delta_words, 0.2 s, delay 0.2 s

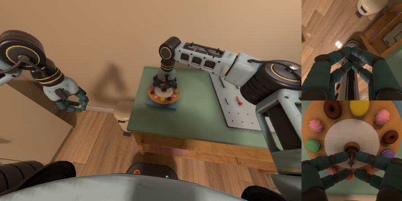R 75 406 405, 0 100 8, -100 0 4, 9, tips 19 -12 110, 19 13 110, -19 12 109, -19 -11 109. L -284 334 227, 1 100 0, 83 -1 56, 0, tips 18 5 130, 19 -8 130, -19 -7 131, -19 6 130. Base. Camera 455, 0 80 60, 100 0 0

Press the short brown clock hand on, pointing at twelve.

R down 1 open 1t500500499i500500498m500496499r500504499 L right 0t500498499i500504498m500503499r500497498 B500500500
